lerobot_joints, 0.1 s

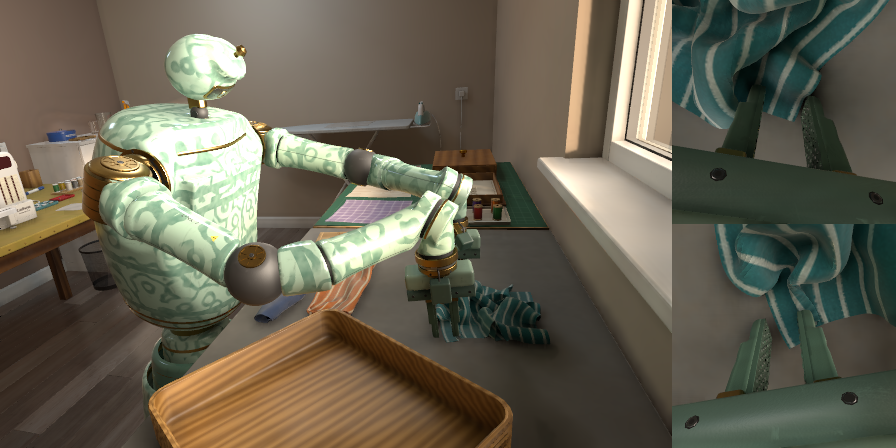R joints 82 16 -61 66 97 -115 -20, 653 -123 15, 10 4 -99, 98 16 10, 23. L joints 92 1 -77 46 106 -107 -3, 649 33 15, 2 -3 -100, -99 -16 -1, 31. Torso joints 199. Base. Camera 718 -804 454, -33 89 -33, 94 32 -8
{"right_j1.pos": 82.1, "right_j2.pos": 16.0, "right_j3.pos": -61.3, "right_j4.pos": 65.7, "right_j5.pos": 96.7, "right_j6.pos": -114.6, "right_j7.pos": -20.2, "right_grip.pos": 21, "left_j1.pos": 92.0, "left_j2.pos": 1.0, "left_j3.pos": -77.0, "left_j4.pos": 46.5, "left_j5.pos": 106.4, "left_j6.pos": -107.0, "left_j7.pos": -3.0, "left_grip.pos": 28, "t1.pos": 198.7, "forward.pos": 0.0, "left.pos": 0.0, "turn_left.pos": 0.0}

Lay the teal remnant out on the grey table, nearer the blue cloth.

{"right_j1.pos": 82.1, "right_j2.pos": 15.9, "right_j3.pos": -61.3, "right_j4.pos": 65.3, "right_j5.pos": 96.6, "right_j6.pos": -114.5, "right_j7.pos": -20.5, "right_grip.pos": 21, "left_j1.pos": 91.8, "left_j2.pos": 1.1, "left_j3.pos": -77.0, "left_j4.pos": 46.6, "left_j5.pos": 106.2, "left_j6.pos": -106.8, "left_j7.pos": -3.0, "left_grip.pos": 28, "t1.pos": 198.7, "forward.pos": 0.0, "left.pos": 0.1, "turn_left.pos": 0.0}
